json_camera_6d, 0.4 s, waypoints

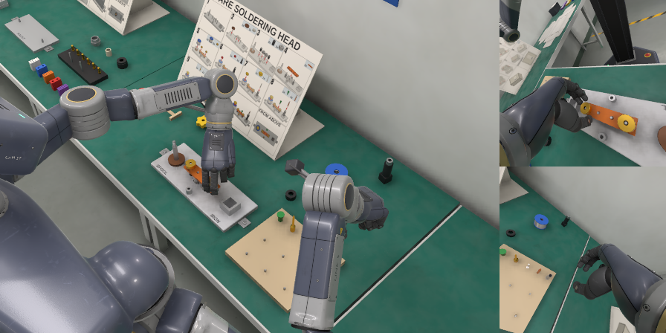R 198 118 1109, 0 67 74, 74 -50 45, 30, tips 15 24 124, 24 69 125, 6 69 125, -10 40 66, -22 39 59. L -88 34 1366, 0 67 74, 5 -74 67, 31, tips 15 -24 125, 24 -70 126, 6 -70 126, -10 -39 64, -21 -39 58. Base. Camera 1097, 0 -67 -74
{"right": {"position": [0.198, 0.118, 1.109], "rotation": [-0.671, -0.551, 0.496, 0.741, -0.499, 0.449], "gripper": 0.030, "thumb": [0.015, 0.024, 0.124], "index": [0.024, 0.069, 0.125], "middle": [0.006, 0.069, 0.125], "ring": [-0.010, 0.040, 0.066], "little": [-0.022, 0.039, 0.059]}, "left": {"position": [-0.088, 0.034, 1.366], "rotation": [-0.999, -0.039, 0.035, 0.052, -0.742, 0.668], "gripper": 0.031, "thumb": [0.015, -0.024, 0.125], "index": [0.024, -0.070, 0.126], "middle": [0.006, -0.070, 0.126], "ring": [-0.010, -0.039, 0.064], "little": [-0.021, -0.039, 0.058]}, "base": [0.000, 0.000, 0.000]}

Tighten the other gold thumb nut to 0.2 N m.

{"right": {"position": [0.197, 0.118, 1.109], "rotation": [-0.671, -0.550, 0.496, 0.741, -0.499, 0.449], "gripper": 0.030, "thumb": [0.014, 0.024, 0.124], "index": [0.024, 0.070, 0.125], "middle": [0.006, 0.070, 0.125], "ring": [-0.010, 0.040, 0.066], "little": [-0.022, 0.039, 0.059]}, "left": {"position": [-0.089, 0.034, 1.367], "rotation": [-0.794, 0.453, -0.405, -0.607, -0.590, 0.532], "gripper": 0.031, "thumb": [0.015, -0.023, 0.125], "index": [0.024, -0.070, 0.126], "middle": [0.006, -0.071, 0.126], "ring": [-0.010, -0.040, 0.066], "little": [-0.021, -0.039, 0.058]}, "base": [0.000, 0.000, 0.000]}
